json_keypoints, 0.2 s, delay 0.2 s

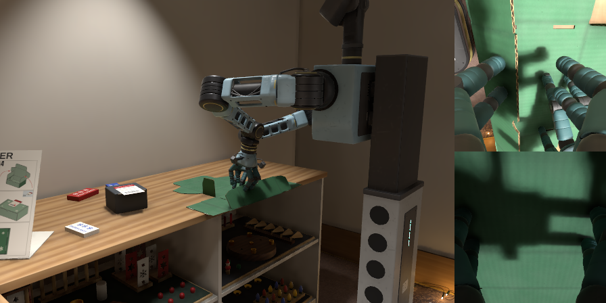R 498 -31 775, 0 0 -100, 0 100 0, 112, tips 18 -66 131, 19 67 131, -19 66 131, -19 -66 131. L 440 70 825, 21 1 -98, 98 0 21, 49, tips 19 33 131, 19 -32 131, -19 -33 131, -19 33 131. Base. Camera -527 1220 1230, 66 -73 -18, -74 -67 0
{"right": {"points": [497.4, -31.3, 894.9, 497.9, -97.1, 774.9, 497.7, 34.6, 775.0], "thumb": [18.4, -65.8, 131.3], "index": [18.6, 66.7, 131.1], "middle": [-18.6, 66.0, 131.1], "ring": [-18.6, -66.2, 131.1]}, "left": {"points": [414.7, 68.6, 942.3, 473.4, 69.8, 832.2, 406.0, 69.5, 817.8], "thumb": [18.6, 32.8, 131.3], "index": [18.6, -32.2, 130.6], "middle": [-18.6, -33.3, 130.8], "ring": [-18.6, 33.3, 131.3]}, "base": [0.0, 0.0, 0.000]}

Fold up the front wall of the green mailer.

{"right": {"points": [496.6, -32.0, 889.8, 497.1, -92.8, 769.8, 495.9, 28.8, 769.8], "thumb": [17.8, -64.5, 131.6], "index": [18.6, 63.5, 132.5], "middle": [-18.6, 63.6, 132.1], "ring": [-18.6, -63.3, 132.9]}, "left": {"points": [427.7, 69.1, 947.4, 478.7, 69.6, 834.1, 415.5, 69.3, 823.8], "thumb": [18.6, 33.0, 131.3], "index": [18.6, -28.1, 130.4], "middle": [-18.6, -25.8, 130.8], "ring": [-18.6, 32.7, 130.7]}}
